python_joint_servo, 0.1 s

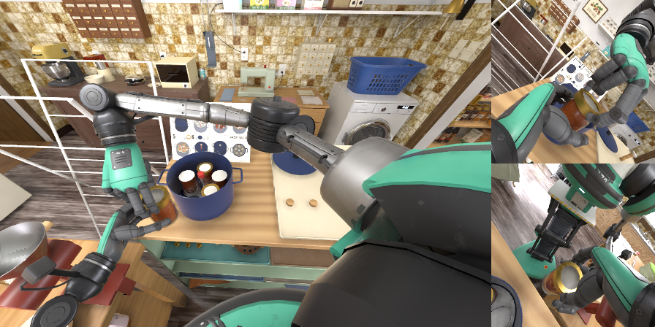R joints 84 11 -78 72 115 -107 -102, 392 26 270, 2 0 -100, -98 18 -2, 61, tips 15 7 124, 23 84 125, 6 83 125, -10 43 56, -22 42 51. L joints -16 25 -14 126 69 -26 37, 392 26 223, 13 -98 -13, -99 -13 -1, 84, tips 15 3 124, 21 -96 126, 4 -96 125, -13 -97 122, -28 -98 106. Torso joints 395. Base. Head -32 42. Camera 77 -43 600, 62 -39 -68, -52 -85 1
right.servo_j([1.458, 0.187, -1.368, 1.261, 2.011, -1.870, -1.779])
right.gripper.move(0.061)
right.move_thumb(0.015, 0.007, 0.124)
right.move_index(0.023, 0.084, 0.125)
right.move_middle(0.006, 0.083, 0.125)
right.move_ring(-0.010, 0.043, 0.056)
right.move_little(-0.022, 0.042, 0.051)
left.servo_j([-0.281, 0.439, -0.245, 2.193, 1.202, -0.449, 0.639])
left.gripper.move(0.084)
left.move_thumb(0.015, 0.003, 0.124)
left.move_index(0.021, -0.096, 0.126)
left.move_middle(0.004, -0.096, 0.125)
left.move_ring(-0.013, -0.097, 0.122)
left.move_little(-0.028, -0.098, 0.106)
torso.move(0.395)
base.move(0.000, 0.000, 0.000)
head.move(-0.550, 0.739)

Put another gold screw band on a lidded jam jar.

right.servo_j([1.460, 0.187, -1.367, 1.262, 2.013, -1.871, -1.776])
right.gripper.move(0.046)
right.move_thumb(0.018, 0.043, 0.117)
right.move_index(0.022, 0.065, 0.123)
right.move_middle(0.006, 0.067, 0.122)
right.move_ring(-0.011, 0.042, 0.056)
right.move_little(-0.021, 0.041, 0.051)
left.servo_j([-0.282, 0.440, -0.244, 2.194, 1.203, -0.448, 0.638])
left.move_middle(0.004, -0.097, 0.125)
